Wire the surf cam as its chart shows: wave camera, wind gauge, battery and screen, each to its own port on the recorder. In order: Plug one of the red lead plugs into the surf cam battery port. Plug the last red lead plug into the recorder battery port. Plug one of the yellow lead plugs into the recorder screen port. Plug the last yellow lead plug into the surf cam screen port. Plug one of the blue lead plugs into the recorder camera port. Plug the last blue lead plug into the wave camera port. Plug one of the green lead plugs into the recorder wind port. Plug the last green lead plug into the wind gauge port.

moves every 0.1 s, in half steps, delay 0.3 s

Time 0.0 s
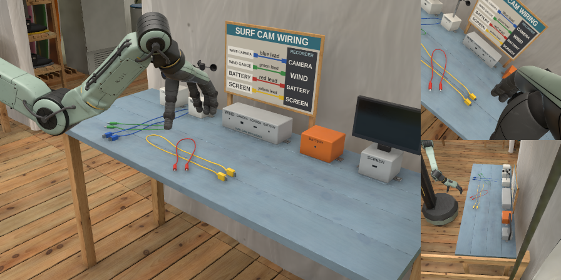C525 R485604506500600500559500581115t519487648i527625649m505626650r484626645e406599500

hold
Rm500498500
Ri497500500m500477498r500488501
Ri495500500m501448482r500451492
Ri493500499m502437455r502431465
Rm502456451r503443438
Rm502482467r504475447
Rm501496487
Rm500499493r500500492
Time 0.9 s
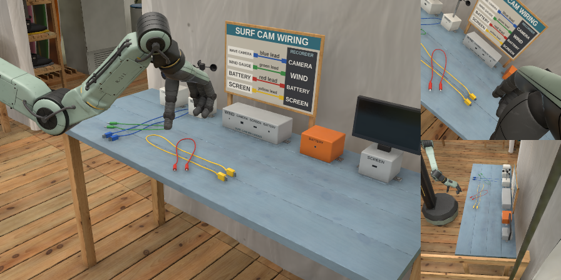C525 R485604506500600500559500581090t519487648i522623649m506570628r483573633e406599500

Ri500501500m500500494
R503508508504502502500t500503501i500497500
R507520521507506504500t500507501i500493500
R508540542515510505500t500510501i500491500
R507558566522516509500t500510500i500491500
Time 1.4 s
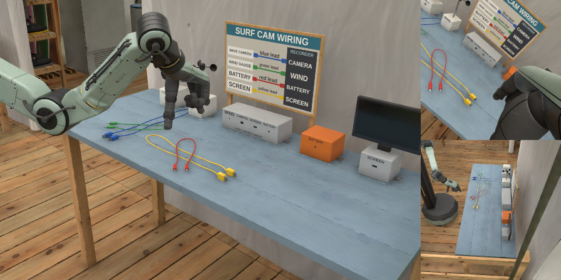C525 R485604506500600500559500581081t520487647i520621650m508552591r487548580e406599500

R493566581523518512500t500510500i500491500
R472564589520518510500t500510500i500490498
R449554589514516512500t500510500i500489492
R429544590511512514500t500510495i501490487
R420538585507508513500t501511488i502491484
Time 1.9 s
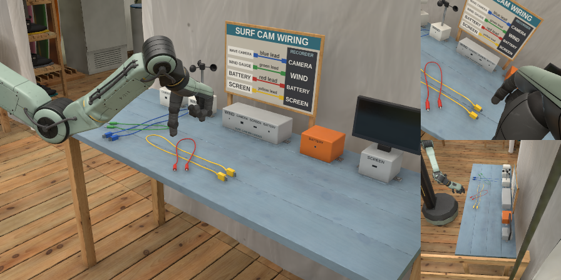C525 R485616521493599516568493573060t520501649i520607650m508552589r487548580e402609505

R414536583507508513500t501509484i502492489
R413534582506508514500t501507486i501491495
R413534582508506515500t501507492i501491499
R413536584510506512500t501509496i501494499
R418540584513508511500t501510499i501495500
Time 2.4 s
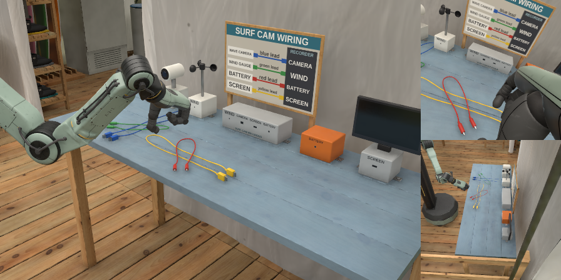C525 R466629546485595526577494563033t521519637i522589632m508552589r487548580e387630518

R420542585514510512500t500507499i500496500
R420542585514510512500t500502500i500497500
R420542585515508510500t500501500
R418540584515508510500t500502500
R418538580513506511500t500501500
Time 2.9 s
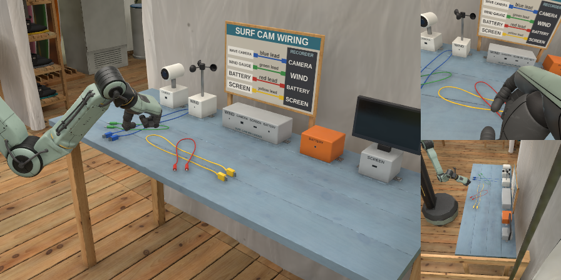C525 R442639570478590537583497556015t522532629i523579631m508552589r487548580e367646528

R420534576511506510500t500502499i500496499m500500499r500500499
R434526561508504506500t500501500i500499500m500500501r500501500
R454518542506502505500t500502499i500499499m500500501
R475510523504502504500t500501500i500502500r500500501
hold
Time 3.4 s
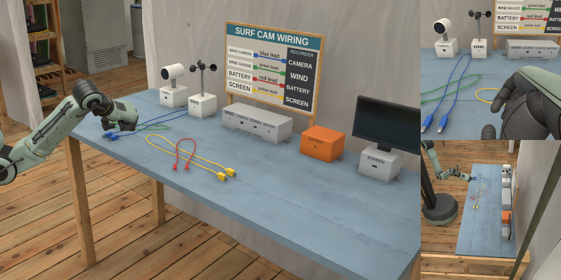C525 R419649593473583549587499549011t522534629i523577630m508552589r487548580e342655533

R500500500
hold
hold
B500500498
B500500492
B500500484
